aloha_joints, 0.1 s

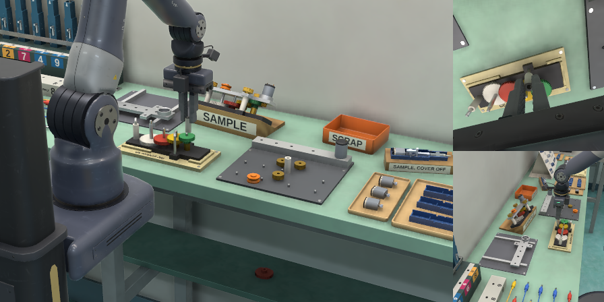R joints 6 26 106 0 48 -5, 420 -37 87, 0 0 -100, -1 -100 0, 13. Torso joints 561. Base. Camera -1055 -851 782, 82 39 -42, 44 -90 1
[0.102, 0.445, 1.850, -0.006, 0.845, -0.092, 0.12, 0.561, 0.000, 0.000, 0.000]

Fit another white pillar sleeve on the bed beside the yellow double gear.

[0.102, 0.456, 1.857, -0.006, 0.828, -0.092, 0.00, 0.561, 0.000, 0.000, 0.000]
